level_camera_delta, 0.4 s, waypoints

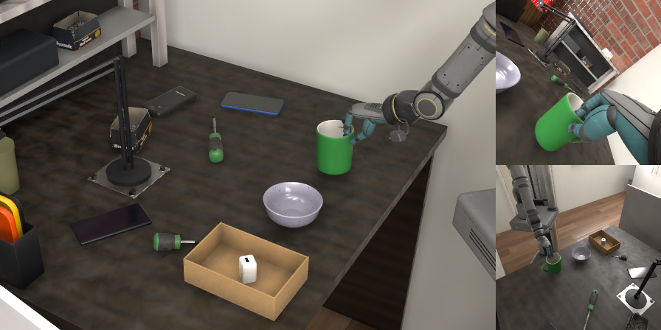R 229 854 1344, -26 95 19, -76 -32 56, 0, tips 12 32 104, 18 43 105, 3 45 105. Camera 963, 1 57 82, 100 -1 0

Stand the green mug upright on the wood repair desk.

R500509500500501501500t504523489i497483492m501490495
